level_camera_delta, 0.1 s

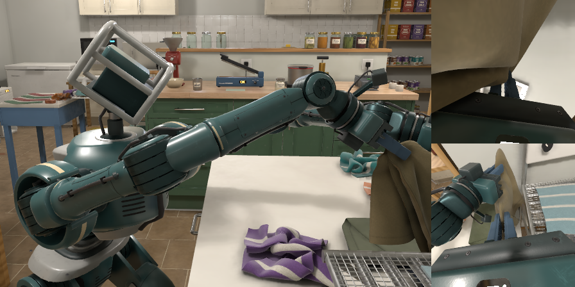R 344 219 700, 83 55 6, 7 -1 -100, 7. L 516 216 707, 86 14 -50, 50 2 87, 8. Base. Camera 1312, 0 28 96, 100 0 0

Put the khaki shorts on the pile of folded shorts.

R514502492500506498498 L519509485498506492497 B500500500
